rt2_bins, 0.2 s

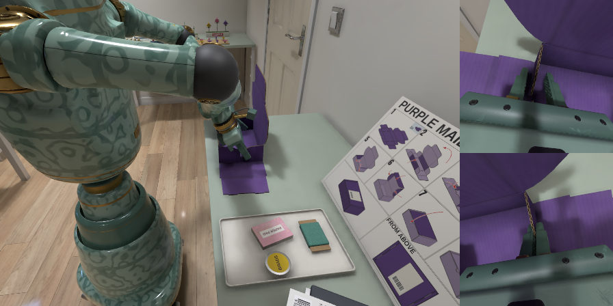R 485 -29 33, 48 -1 -88, -2 -100 0, 3. L 505 178 29, 71 -4 -71, -6 -100 0, 31. Base. Camera 374 -680 505, 7 81 -58, 100 -9 -1

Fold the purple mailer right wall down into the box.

0 128 128 128 128 128 128 245 128 128 129 126 128 127 255 128 128 128
